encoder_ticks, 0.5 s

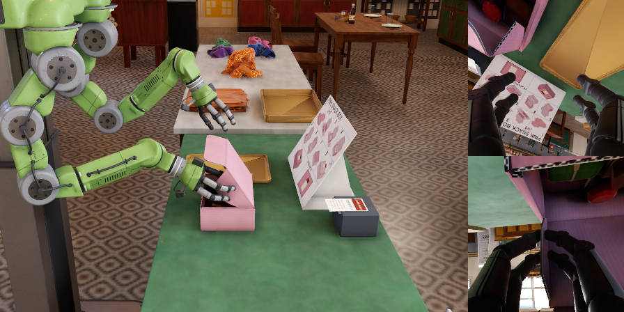R joints -27 -39 33 107 128 55 120, 500 -105 127, 89 -4 -45, 6 100 5, 0, tips 19 -9 146, 18 4 145, -18 8 146, -18 -6 146. L joints 4 -36 66 104 135 129 74, 470 217 222, 52 1 -86, -46 84 -27, 89, tips 18 53 147, 18 -53 147, -18 -52 147, -18 53 147. Torso joints 710. Base. Camera 513 -1434 797, 0 92 -39, 100 0 1
1737,1604,2427,3266,3509,2678,3410,0,19,-9,146,18,4,145,-18,8,146,-18,-6,146,2090,1634,2797,3235,3588,3511,2885,89,18,53,147,18,-53,147,-18,-52,147,-18,53,147,710,0,0,2048

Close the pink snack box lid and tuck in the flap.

1739,1611,2412,3261,3508,2662,3426,0,18,8,138,18,-15,135,-18,-14,135,-18,13,137,1948,1809,3033,2827,3218,3910,3118,89,18,53,147,18,-53,147,-18,-53,147,-18,53,147,716,0,0,2048
